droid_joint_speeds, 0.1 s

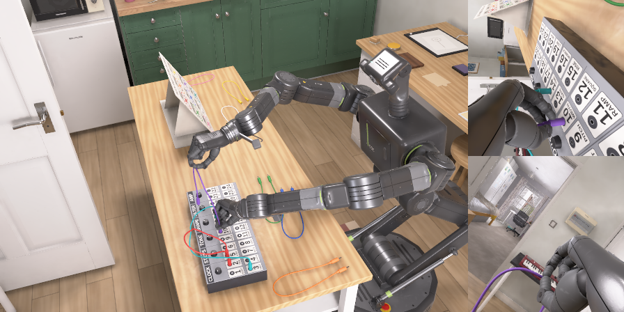R joints 120 9 -97 60 46 -44 65, 771 17 324, 63 12 -77, 75 14 64, 0, tips 18 40 107, 19 52 109, 7 45 63, -10 43 56, -22 41 51. L joints 119 17 -132 62 -12 28 74, 718 55 85, 61 -5 -79, 7 100 -1, 0, tips 9 -41 123, 23 -57 125, 6 -49 124, -10 -42 56, -22 -42 51. Torso joints 176. Base. Camera 915 1067 1213, -20 -75 -63, -95 30 -6

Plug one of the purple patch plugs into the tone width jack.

[0.02, 0.00, 0.01, 0.01, 0.01, -0.01, -0.01, 0.99, 0.000, 0.000, 0.000, 0.000, 0.000, 0.000, 0.000, 0.000, 0.000, 0.000, 0.000, 0.000, 0.000, 0.000, 0.000, -0.16, 0.15, 0.47, 0.02, -0.85, 0.09, 0.51, 1.00, 0.000, 0.000, 0.000, 0.000, 0.000, 0.000, 0.000, 0.000, 0.000, 0.000, 0.000, 0.000, 0.000, 0.000, 0.000, -0.007, 0.000, 0.000, 0.00]
